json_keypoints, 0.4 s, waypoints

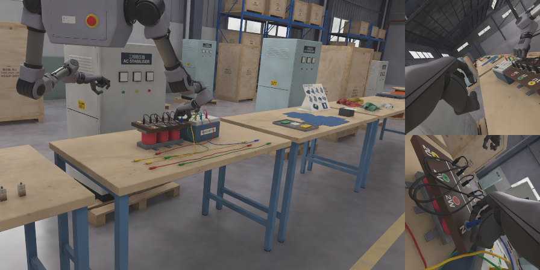R 577 -262 139, 34 18 -92, 10 97 23, 0, tips 9 36 108, 21 54 112, 5 45 62, -12 42 57, -28 40 52. L 513 172 285, 43 -43 -80, -61 51 -60, 10, tips 15 -29 108, 22 -64 109, 5 -44 75, -11 -40 66, -27 -37 59. Base. Camera -1229 -610 552, 96 12 -26, 14 -99 7
{"right": {"points": [535.4, -283.8, 249.9, 575.5, -271.5, 137.0, 577.5, -252.2, 141.6], "thumb": [8.9, 35.7, 107.8], "index": [21.5, 54.3, 111.6], "middle": [5.0, 44.8, 62.0], "ring": [-11.7, 42.3, 56.7], "little": [-27.6, 39.8, 51.8]}, "left": {"points": [461.3, 223.1, 380.2, 503.6, 179.3, 275.7, 521.9, 164.0, 293.7], "thumb": [15.2, -28.9, 108.0], "index": [22.4, -63.8, 109.1], "middle": [5.0, -43.8, 74.6], "ring": [-11.3, -39.9, 66.4], "little": [-27.0, -37.4, 59.3]}, "base": [0.0, 0.0, 0.000]}

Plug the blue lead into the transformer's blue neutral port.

{"right": {"points": [531.3, -293.0, 268.7, 571.5, -285.1, 154.8, 574.9, -254.8, 162.5], "thumb": [16.4, 28.1, 108.8], "index": [22.6, 65.7, 109.3], "middle": [5.0, 43.4, 76.1], "ring": [-11.5, 39.9, 68.9], "little": [-27.3, 37.5, 59.1]}, "left": {"points": [460.8, 223.1, 380.0, 503.0, 179.4, 275.4, 521.4, 164.0, 293.6], "thumb": [15.1, -29.0, 108.0], "index": [22.7, -64.2, 109.2], "middle": [5.0, -43.7, 74.9], "ring": [-11.3, -40.2, 66.8], "little": [-27.5, -37.3, 59.4]}, "base": [0.0, 0.1, 0.000]}
